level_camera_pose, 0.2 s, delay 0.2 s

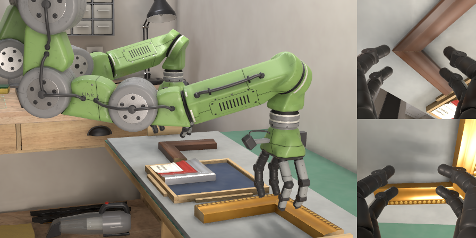R 216 425 1127, 0 100 0, -39 0 92, 60, tips 18 -38 146, 18 38 146, -18 38 147, -18 -38 146. L -10 430 1685, 0 100 0, 87 0 -49, 75, tips 18 46 147, 18 -46 146, -18 -46 147, -18 46 147. Base. Camera 1369, 0 23 97, 100 -2 0
R554606532500600500461500592060t500500500i500500500m500500500r500500500 L497607671500600500587500451075t500500500i500500500m500500500r500500500 B500500500

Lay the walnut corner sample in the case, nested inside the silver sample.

R557606533500600500434500575061m500499500 L497616671500600500588500452070t500497500i500503500m500503500r500497500
